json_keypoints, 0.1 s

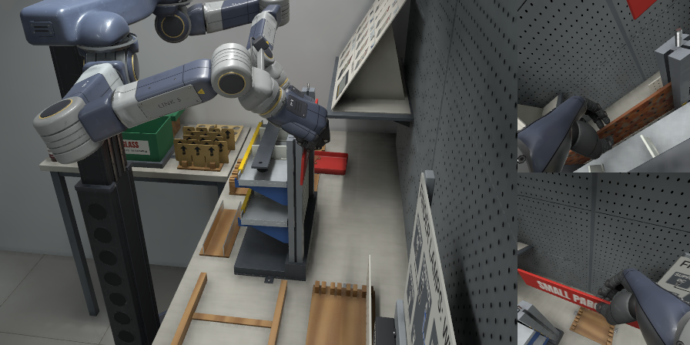R 533 -347 474, 0 47 -88, 100 0 0, 0, tips 15 40 124, 24 53 125, 6 53 126, -10 43 56, -22 42 51. L 484 5 315, 2 0 -100, -100 -1 -2, 20, tips 15 -30 124, 24 -65 125, 6 -64 125, -10 -40 66, -21 -39 59. Base. Camera 617 -1228 912, -18 85 -50, 98 18 -4
{"right": {"points": [533.1, -403.6, 580.5, 523.1, -347.4, 474.5, 543.1, -347.4, 474.5], "thumb": [15.3, 40.1, 123.9], "index": [24.3, 53.4, 124.9], "middle": [6.3, 53.0, 125.6], "ring": [-10.3, 43.2, 56.0], "little": [-22.0, 41.6, 51.3]}, "left": {"points": [482.3, 5.2, 435.5, 464.3, 5.2, 315.1, 504.5, 5.6, 315.8], "thumb": [15.1, -29.5, 124.2], "index": [23.5, -65.0, 125.0], "middle": [5.8, -64.4, 125.0], "ring": [-9.7, -40.3, 66.0], "little": [-21.5, -38.8, 59.2]}, "base": [0.0, 0.0, 0.000]}

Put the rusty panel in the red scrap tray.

{"right": {"points": [533.1, -403.9, 580.4, 523.1, -347.6, 474.4, 543.1, -347.6, 474.4], "thumb": [22.4, 83.1, 95.9], "index": [17.9, 31.2, 112.5], "middle": [3.3, 27.0, 107.6], "ring": [-10.6, 42.8, 55.6], "little": [-21.3, 40.8, 51.9]}, "left": {"points": [482.4, 4.8, 435.4, 468.2, 4.9, 315.1, 500.9, 5.2, 315.7], "thumb": [15.1, -34.0, 124.2], "index": [23.5, -61.1, 125.0], "middle": [5.8, -60.4, 125.0], "ring": [-9.7, -40.4, 66.2], "little": [-20.7, -38.8, 58.4]}, "base": [-0.1, 0.0, 0.000]}
